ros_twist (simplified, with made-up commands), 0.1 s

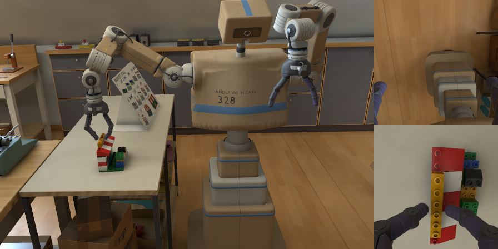R 237 -576 118, 0 3 -100, -6 100 3, 20, tips 0 -18 146, 0 19 146. L 388 128 293, 0 0 -100, 0 -100 0, 126, tips 0 75 146, 0 -74 147. Base. Camera 1483 -204 666, -93 -2 -38, -1 100 -3

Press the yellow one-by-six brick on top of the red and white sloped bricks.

right_twist: {linear: {x: -0.092, y: 0.129, z: 0.177}, angular: {x: -0.11, y: 0.02, z: 0.00}}
right_gripper: {position: 0.078}
right_thumb: {thumb_x: 0.000, thumb_y: -0.113, thumb_z: 0.001}
right_index: {index_x: 0.000, index_y: 0.102, index_z: -0.001}
left_twist: {linear: {x: 0.000, y: 0.000, z: 0.000}, angular: {x: 0.00, y: 0.00, z: 0.00}}
left_gripper: {position: 0.126}
left_thumb: {thumb_x: 0.000, thumb_y: 0.000, thumb_z: 0.000}
left_index: {index_x: 0.000, index_y: 0.000, index_z: 0.000}
cmd_vel: {linear: {x: 0.000, y: 0.000}, angular: {z: 0.00}}
